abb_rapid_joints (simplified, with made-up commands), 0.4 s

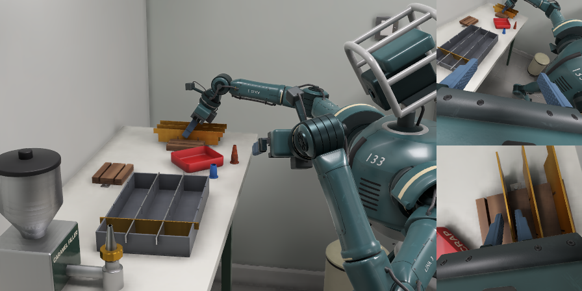R joints 67 91 -60 68 -90 63 -5, 441 -714 45, 53 -19 -83, -32 -95 1, 22. L joints 71 47 -16 111 -54 89 -17, 349 146 294, 1 -90 -45, -100 1 -5, 110. Torso joints 263. Base. Camera 674 1238 713, -16 -93 -34, -99 17 1
T_ROB_R: MoveAbsJ [67.3,91.0,-60.2,67.9,-90.0,62.6,-4.7], v10, fine, tool0;
T_ROB_R: g_MoveTo 22.1;
T_ROB_L: MoveAbsJ [70.8,47.5,-16.4,111.3,-54.0,89.0,-16.9], v10, fine, tool0;
T_ROB_L: g_MoveTo 110.0;
Set_torso [263.4];
Set_base [0.0,0.0,0.0];

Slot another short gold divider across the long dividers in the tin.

T_ROB_R: g_MoveTo 0.1;
Set_base [0.1,-0.1,0.0];
